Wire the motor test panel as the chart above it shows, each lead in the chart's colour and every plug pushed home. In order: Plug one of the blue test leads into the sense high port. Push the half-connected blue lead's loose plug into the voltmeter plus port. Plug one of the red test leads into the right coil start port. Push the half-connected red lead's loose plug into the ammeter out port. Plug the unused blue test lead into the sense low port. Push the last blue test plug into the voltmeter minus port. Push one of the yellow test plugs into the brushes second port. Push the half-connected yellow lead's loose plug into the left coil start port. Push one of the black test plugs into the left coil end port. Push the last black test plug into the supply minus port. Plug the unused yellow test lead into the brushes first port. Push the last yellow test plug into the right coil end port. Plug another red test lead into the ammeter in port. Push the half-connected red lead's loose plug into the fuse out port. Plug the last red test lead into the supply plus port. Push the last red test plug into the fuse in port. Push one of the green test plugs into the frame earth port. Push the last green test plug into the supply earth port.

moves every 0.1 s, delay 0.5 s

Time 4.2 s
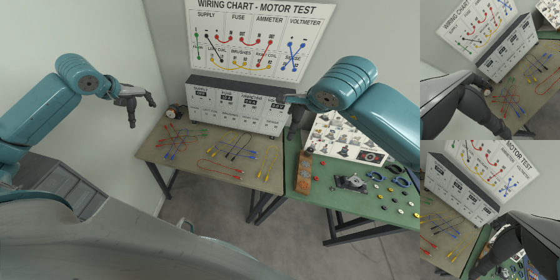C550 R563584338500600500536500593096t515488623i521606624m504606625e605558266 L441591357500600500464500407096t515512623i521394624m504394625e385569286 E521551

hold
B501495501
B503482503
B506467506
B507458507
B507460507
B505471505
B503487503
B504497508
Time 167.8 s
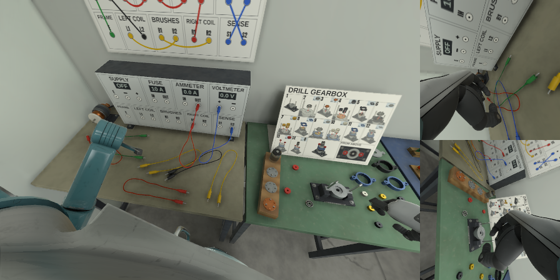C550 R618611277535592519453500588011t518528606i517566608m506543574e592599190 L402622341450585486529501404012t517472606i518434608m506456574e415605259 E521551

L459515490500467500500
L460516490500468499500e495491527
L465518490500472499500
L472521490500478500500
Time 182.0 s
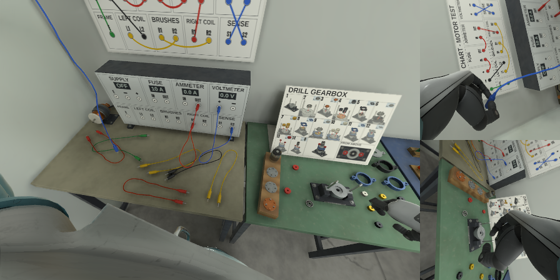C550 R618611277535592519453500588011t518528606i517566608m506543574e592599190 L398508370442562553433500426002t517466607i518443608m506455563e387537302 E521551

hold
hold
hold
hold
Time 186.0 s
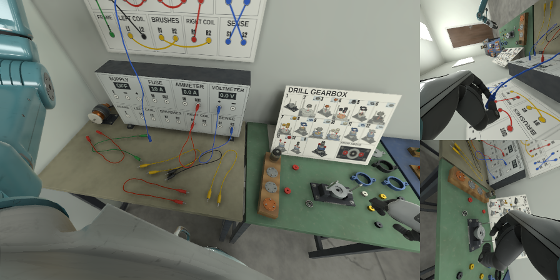C550 R618611277535592519453500588011t518528606i517566608m506543574e592599190 L447517386536554576410500544002t518466607i519443607m506455563e407544318 E521551

L514515466t500491496i502509495
L513513466t500490495i502510494
L513511466t501489495
L514510467t501491496
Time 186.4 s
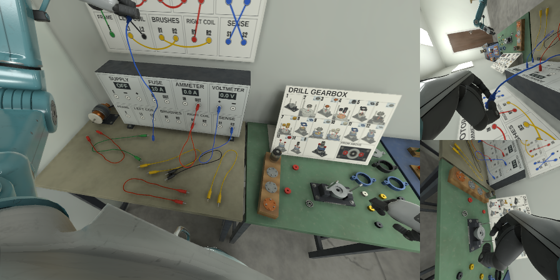C550 R618611277535592519453500588011t518528606i517566608m506543574e592599190 L452528375537554576410499544002t518466607i519443607m506455563e401557311 E521551

L514510468t501489495
L513510470t501490496
L509507477t500494497i501506496
L506505485t500495498i501505497
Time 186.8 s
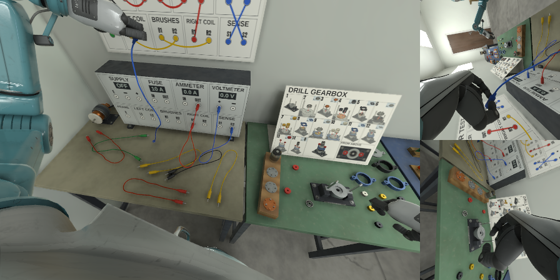C550 R618611277535592519453500588011t518528606i517566608m506543574e592599190 L457534361537554576410499544002t517466607i519443608m506455563e398565305 E521551

L503502493
hold
L500500500500501500500
hold
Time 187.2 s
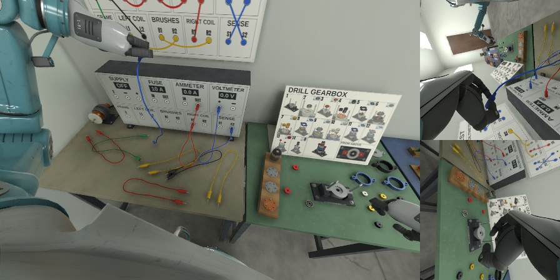C550 R618611277535592519453500588011t518528606i517566608m506543574e592599190 L463538348537554576410499544002t518466607i519443608m506455563e397570301 E521551

hold
hold
L501509498498499501500
L502520495495498502500
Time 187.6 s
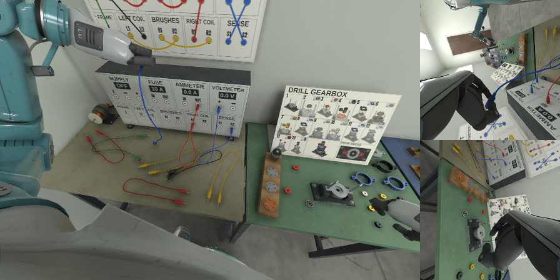C550 R618611277535592519453500588011t518528606i517566608m506543574e592599190 L464539345537554576410500544002t518466607i519443608m506455563e397571300 E521551

L504536491491496504500e503519486
L505549488488495505500
L507557487486494506500i501506497
L510558490486493505500t500493497i501507496
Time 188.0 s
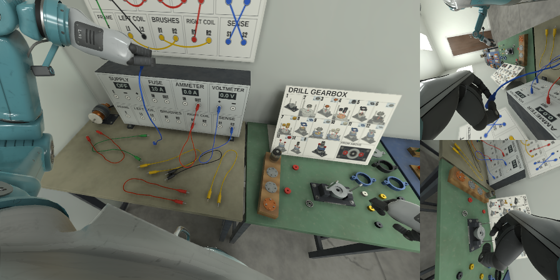C550 R618611277535592519453500588011t518528606i517566608m506543574e592599190 L464539345537554575411500545002t518466607i519443608m506455563e397571300 E521551

L517553500487493505500t501492496i502508495
L526547511489493504500t501491496i502509495e516513502
L535541523491493503500t501490495i502510494e526512515
L540536531492493502500t501489495i502511494e535511522
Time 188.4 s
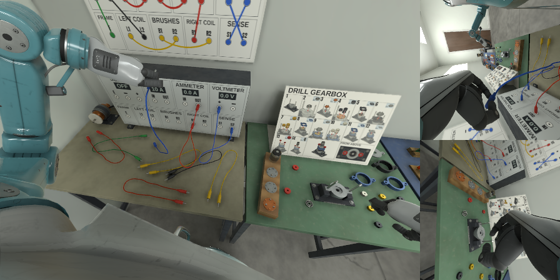C550 R618612277535592519453500588011t518528606i517566608m506543574e592600190 L466557341529566569408500539002t518466607i519443608m506455563e398581292 E521551

L542534535493492502500e540509523
L541534534493493502500e541509519
L535537529495494501500i498510493
L527540525497496500500
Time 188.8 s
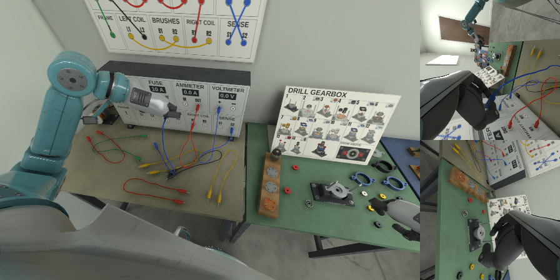C550 R618611277535592519453500588011t518528606i517566608m506543574e592600190 L474580342518579558404500529002t518466607i519443608m506455563e404587291 E521551

L516544519498497500500
L508547514
L505548511
L505547510
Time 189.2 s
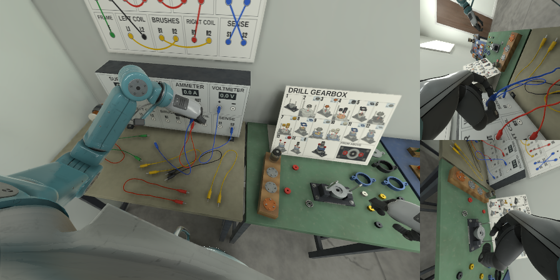C550 R618611277535592519453500588011t518528606i517566608m506543574e592600190 L491595355510586550402500519000t517465606i524444608m506455563e420591299 E521551

L509540509t504490495
L515532508t502489494i497510494
L521522508
L525515509
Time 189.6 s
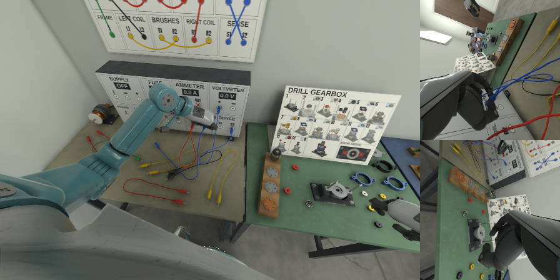C550 R618611277535592519453500588011t518528606i517566608m506543574e592600190 L497615362508587548401500516000t516465606i523444608m506455563e425595296 E521551

L523510512
L518507514t502492496i502508495
L511504513t501495498i501506497
L506502510
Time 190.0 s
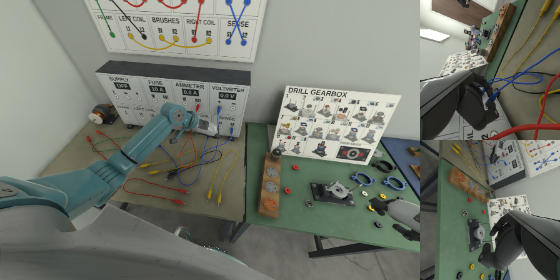C550 R618611277535592519453500588011t518528606i517566608m506543574e592600190 L502631366508587548401500516001t517465606i519443608m506455563e432597296 E521551

L503500506
hold
L500500500
hold
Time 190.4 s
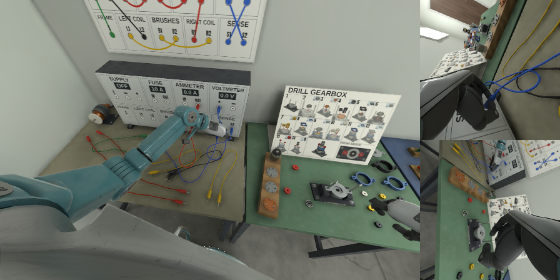C550 R618611277535592519453500588011t518528606i517566608m506543574e592600190 L511635371508587548401500516001t517465606i519443608m506455563e440595300 E521551

hold
hold
hold
L500501501500501500500
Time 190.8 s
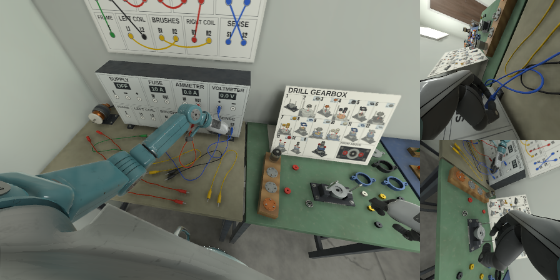C550 R618611277535592519453500588011t518528606i517566608m506543574e592600190 L512635373508587548401500516002t517466607i518443608m506455563e442595301 E521551

L499503503500502500500
L499504504500502500500
L500504504500502501500
L501503504500502501500
L501501504
L500501505
L501500506
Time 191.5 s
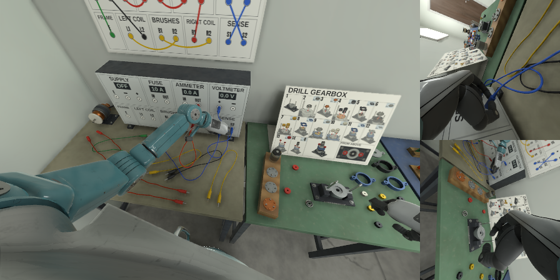C550 R618611277535592519453500588011t518528606i517566608m506543574e592600190 L511636374509587548402500517002t517466607i518443608m506455563e442594301 E521551

L501498505
L501496504
L500495504t500493496i501507496
Lt501491496i502508496
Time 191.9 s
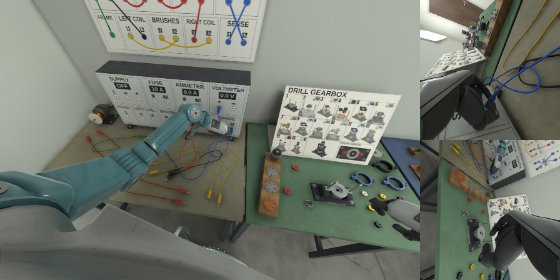C550 R618611277535592519453500588011t518528606i517566608m506543574e592600190 L512637376509587548402500520002t517466607i518443608m506455563e443593303 E521551

Li502509495
Lt500489495i502510494
Lt500488494
L500499502t500487493i502512492
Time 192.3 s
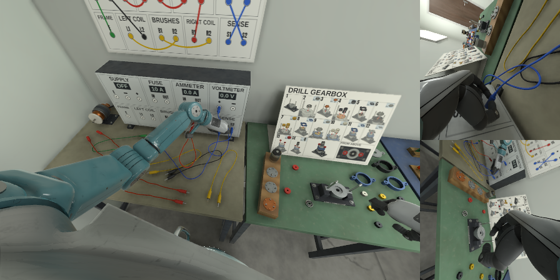C550 R618611277535592519453500588011t518528606i517566608m506543574e592600190 L512636378509587548402500520002t518466607i518443608m506455563e444592304 E521551

L500499504501501499500t501486493i503513492
L501498506501502499500
L501498509500503500500i503513492
L500498510500503500500
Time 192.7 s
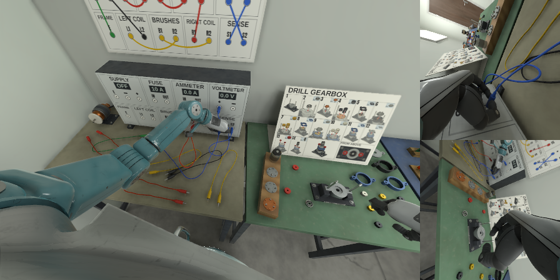C550 R618611277535592519453500588011t518528606i517566608m506543574e592600190 L512636378509587548402500520002t519466607i519443608m506455563e444592304 E521551

L500500498500500500500
L499499497501499500500
hold
hold
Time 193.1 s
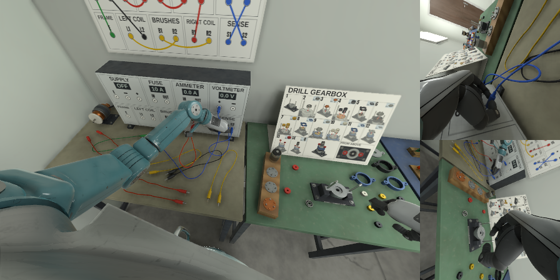C550 R618611277535592519453500588011t518528606i517566608m506543574e592600190 L512636379511587548402500522001t520465607i518443608m506455563e445590306 E521551

hold
hold
Lt500488493i503512493
L500499500500501500500t499490494i502510494m500500501
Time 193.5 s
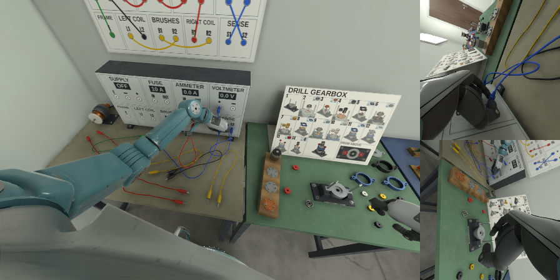C550 R618611277535592519453500588011t518528606i517566608m506543574e592599190 L512636378511587548403500523001t519465607i518443608m506455563e444591305 E521551

L500498500t499496497i501503497m500501505
Lt499502500i500496499m500503508
Lt498504500i499493499m500501505
Lt498505501i499493500m500502504
Lt499503500i499496500m500500502
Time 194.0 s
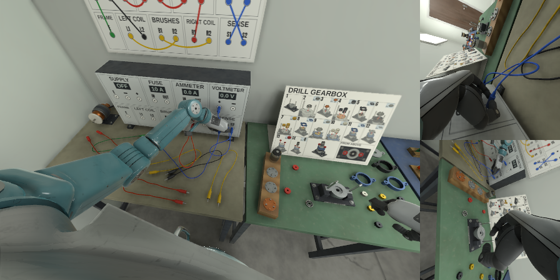C550 R618611277535592519453500588011t518528606i517566608m506543574e592600190 L512636378511587548403500523001t519465607i518443609m506455563e444591305 E521551

Li500499500m500499504
Li500501500
hold
hold
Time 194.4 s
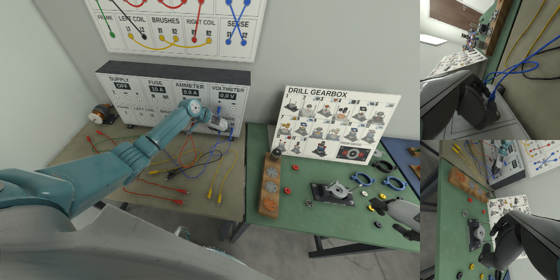C550 R618611277535592519453500588011t518528606i517566608m506543574e592600190 L512635379512587548403500524007t518469607i518437608m506457570e444590306 E521551

Lm500500501
hold
L499500498
L499501495500498500500
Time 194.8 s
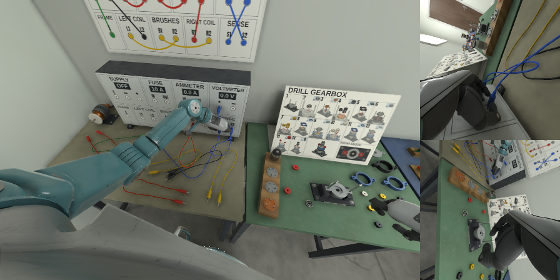C550 R618611277535592519453500588011t518528606i517566608m506543574e592600190 L512635378512587548403500524009t517470606i518436608m506457574e444590305 E521551

L499501492500496500500
L499500490500495499500
L498500491500496499500
L499500494
L500500497500499500500
hold
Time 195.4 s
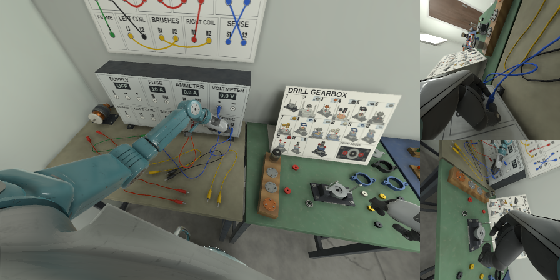C550 R618611277535592519453500588011t518528606i517566608m506543574e592600190 L512635377510587548402500521009t517470606i518436608m506457574e443592304 E521551

hold
hold
hold
hold
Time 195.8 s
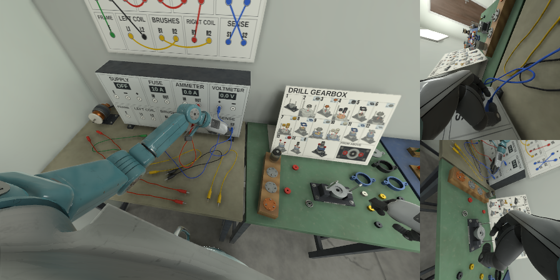C550 R618611277535592519453500588011t518528606i517566608m506543574e592600190 L511635374509587549401500517009t517470606i518436608m506457574e441594301 E521551

Lt500499500
Lt500495500i500505500
L500501499
Li501505500
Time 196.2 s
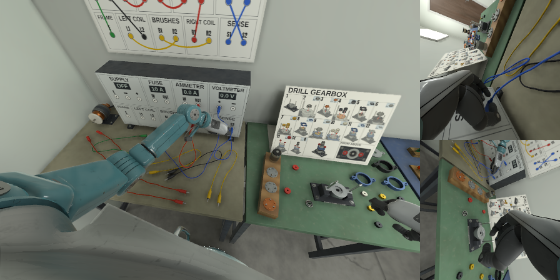C550 R618611277535592519453500588011t518528606i517566608m506543574e592600190 L511635374509587549401500517009t517470607i518436608m506457574e441594301 E521551

Lt500498500i501505500
Li501505500
Lt500498500i500505500
Lt500498500i500505500
Lt500499500i500503500
Lt501490494i502511493m500500498
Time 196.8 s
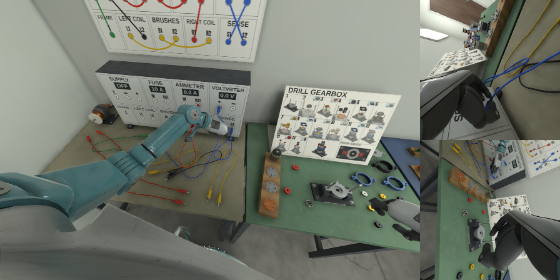C550 R618611277535592519453500588011t518528606i517566608m506543574e592600190 L511636373509587549401500517001t517465607i519442608m506457574e441594301 E521551

Lt503479486i505519485m500500497
L501500501t504473480i505524478m500500497
L501499501m500500497
L501498504i506525478m500500497
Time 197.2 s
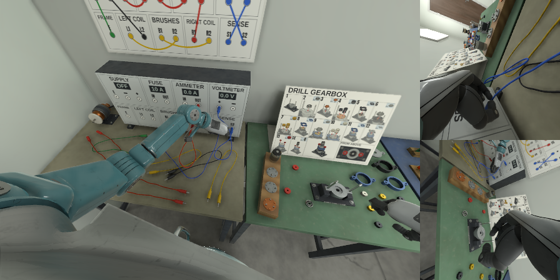C550 R618611277535592519453500588011t518528606i517566608m506543574e592600190 L511636373509587549401500517000t517465607i519446609m506457574e441594301 E521551

L501498506500502500500t505473479m500500497
L502498508500503500500m500500497
L502497509501503500500
L502497511501503499500t504475482i506523480m500500497
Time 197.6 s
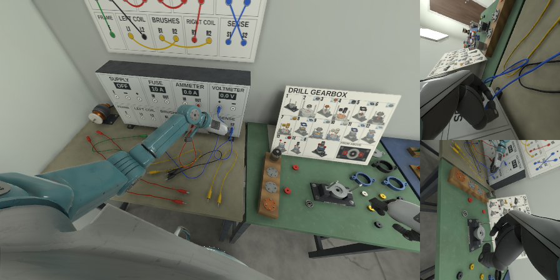C550 R618611277535592519453500588011t518528606i517566608m506543574e592600190 L511636374509587549401500517000t517464607i519447609m506457571e441594301 E521551

L501497512501503499500
L501497514501502500500m500500497
L501496516501502500500
L502497514501503500500
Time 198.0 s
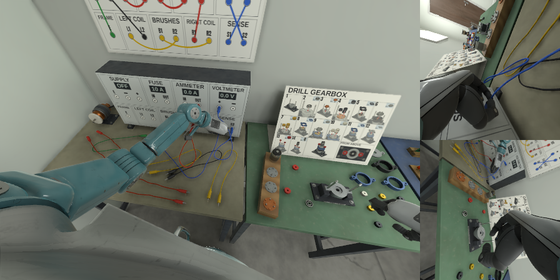C550 R618611277535592519453500588011t518528606i517566608m506543574e592600190 L511636375510587547402500520000t518462605i519448607m506457567e442593303 E521551

L501496516502503499500m500498499
L502496518502502499500
L502496520502502499500
L501502502500500500500
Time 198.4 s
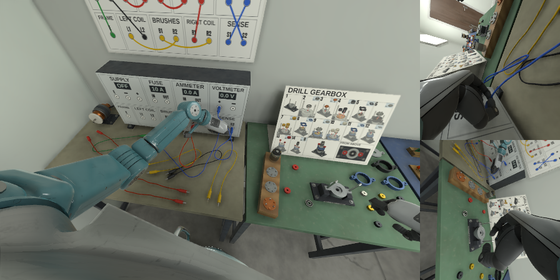C550 R618611277535592519453500588011t518528606i517566608m506543574e592600191 L512636376512588546403500525000t519461604i519448607m507457564e444591305 E521551

Lt501476486
hold
L501500504
L501500505
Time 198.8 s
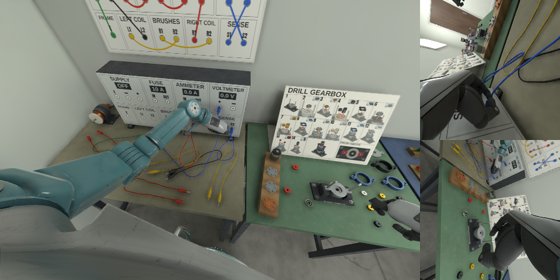C550 R618611277535592519453500588011t518528606i517566608m506543574e593600191 L512636378515588546405500530000t521461603i519448607m507455563e445590307 E521551

hold
hold
hold
L500501501500500500500
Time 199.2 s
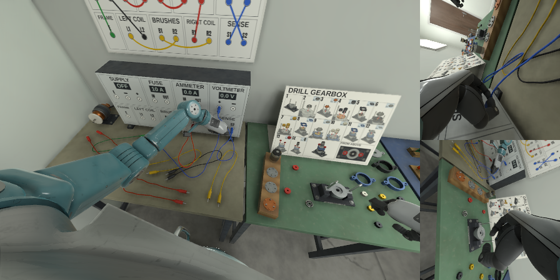C550 R618611277535592519453500588011t518528606i517566608m506543574e592600190 L512637376514588546404500529000t520461604i519448608m507455563e444591306 E521551

hold
hold
hold
L500500500
hold
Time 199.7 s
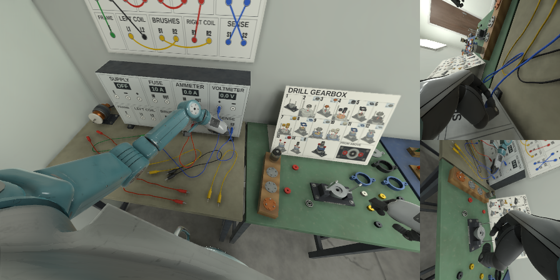C550 R618611277535592519453500588011t518528606i517566608m506543574e592600190 L512637376514588546404500529000t519461604i519448608m507455563e444591305 E521551

hold
hold
hold
Lt502478486i505522481m500500501
Lt501489494i503511490m500500503
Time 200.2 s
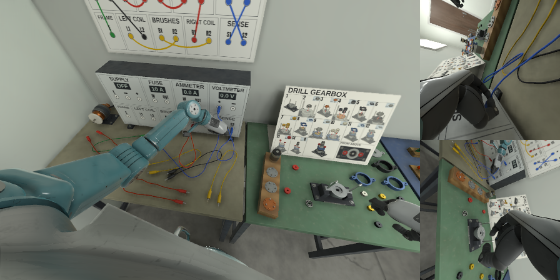C550 R618611277535592519453500588011t518528606i517566608m506543574e592600190 L512637375514588546404500529000t519461604i519447608m507455563e443591305 E521551

Lt499504502i500495498m500503507
Lt498511503i498488500m500502509
Lt498512503i498487500
Lm500499504
Lt500503500i500497500
Lt500500499i500501500m500500502
L500499500
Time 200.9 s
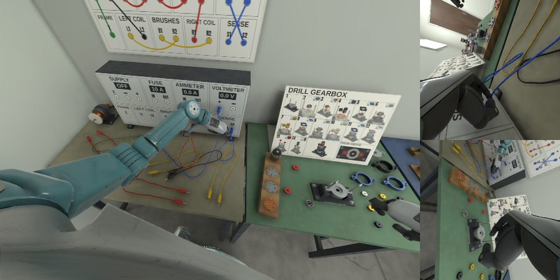C550 R618611277535592519453500588011t518528606i517566608m506543574e592600190 L512637376514588546404500529000t518465606i519442607m507457570e443591305 E521551

L500497500
L498493494
L497487483501500500500
L492484473502498499500
L486483468503496499500
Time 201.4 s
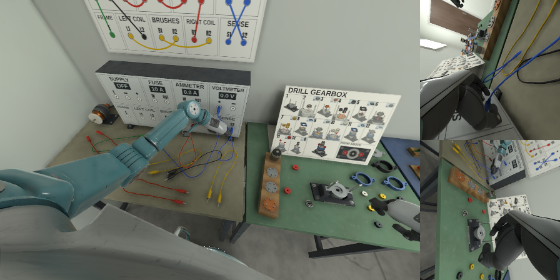C550 R618611277535592519453500588011t518528606i517566608m506543574e592600190 L512637376514588546404500529012t517472607i517434607m507457574e443591305 E521551

L477487471503492499500
L464494482503486500500
L452501494502481500500
L445505503500477500500e472507470
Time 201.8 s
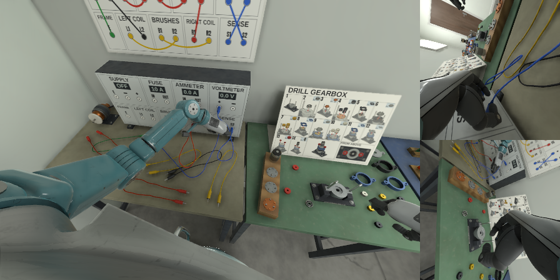C550 R618611277535592519453500588011t518528606i517566608m506543574e592600190 L511633371514587547404500528012t517472606i517434607m507457575e437594301 E521551

L442507506500475500500e477506470
L441508507500475500500e480504471
L441507508500475500500e483503474
L441508507500475501500e488503475
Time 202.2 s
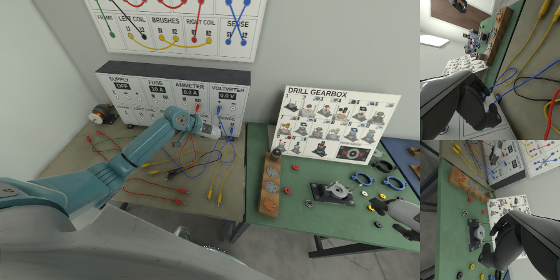C550 R618611277535592519453500588011t518528606i517566608m506543574e592600190 L498628361506585552401500513012t517472606i517434607m507457575e422598289 E521551

L442509507500475501500e492504477
L443509507500476501500e496504480
L449512507500479501500
L460518507500484500500
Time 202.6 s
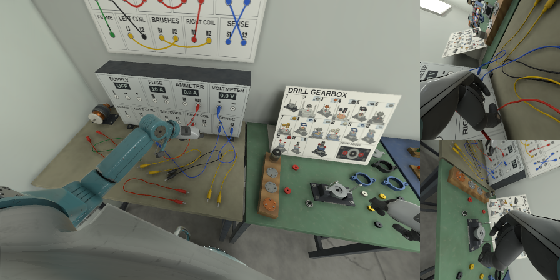C550 R618611277535592519453500588011t518528606i517566608m506543574e592600190 L473631363488585551403500477012t517472606i517434607m507457575e413600277 E521551

L474521507500490500500
L486519505500495501500
L495512503
L499506501
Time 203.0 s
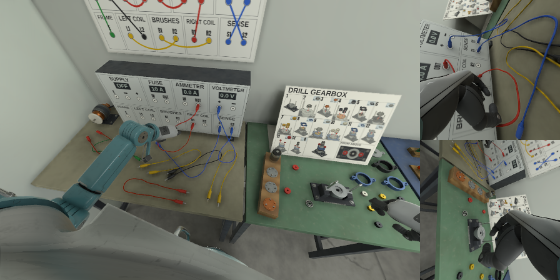C550 R618611277535592519453500588011t518528606i517566608m506543574e592600190 L447635366471585544417500444012t517472606i517434607m507457575e411601269 E521551

hold
hold
Lm499499500
hold
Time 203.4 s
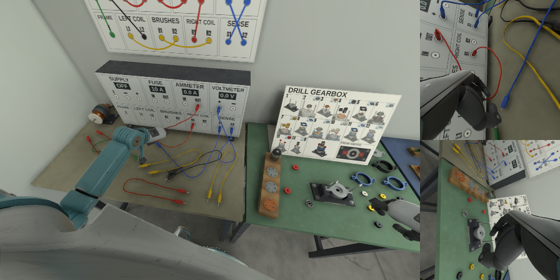C550 R618611277535592519453500588011t518528606i517566608m506543574e592600190 L437642368465585539425500434011t517472606i517434607m507457575e412602268 E521551

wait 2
L502508501500496500500
L503516502501493499500
L502518503501495499500m501500500
L499515503500498500500
L497512502m500501500
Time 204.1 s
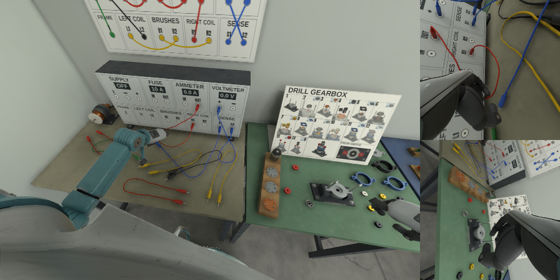C550 R618611277535592519453500588011t518528606i517566608m506543574e592600190 L437643368465585540425499434012t517472606i517434607m506456574e412602268 E521551

L498509501m500501500
L499506500
L500504500
hold
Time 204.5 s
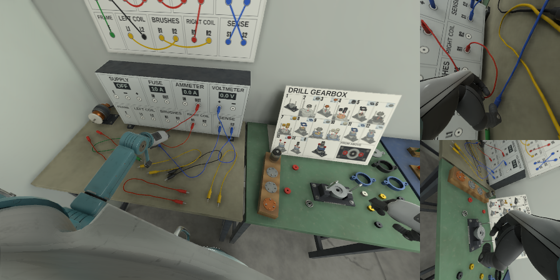C550 R618611277535592519453500588011t518528606i517566608m506543574e592600190 L438649369463585538429501429012t517472606i517434607m506456574e417604267 E521551

L500502500
hold
Li500499501
Lt500503501i499496501
